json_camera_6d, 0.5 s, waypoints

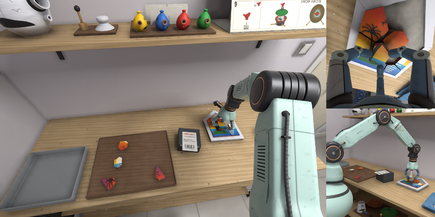R 357 104 840, 0 71 71, 100 -3 4, 41, tips 0 -29 133, 25 13 134, -25 13 134. Base. Head -8 45. Camera 717, 0 -71 -71
{"arm": {"position": [0.357, 0.104, 0.840], "rotation": [-0.049, -0.707, 0.706, 0.999, -0.032, 0.036], "gripper": 0.041, "thumb": [0.000, -0.029, 0.133], "index": [0.025, 0.013, 0.134], "middle": [-0.025, 0.013, 0.134]}, "base": [0.000, 0.000, 0.000], "head": [-0.139, 0.786]}

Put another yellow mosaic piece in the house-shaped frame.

{"arm": {"position": [0.357, 0.109, 0.845], "rotation": [-0.048, -0.707, 0.706, 0.999, -0.032, 0.036], "gripper": 0.026, "thumb": [0.000, -0.022, 0.130], "index": [0.012, 0.006, 0.127], "middle": [-0.011, 0.007, 0.127]}, "base": [0.000, 0.000, 0.000], "head": [-0.140, 0.786]}
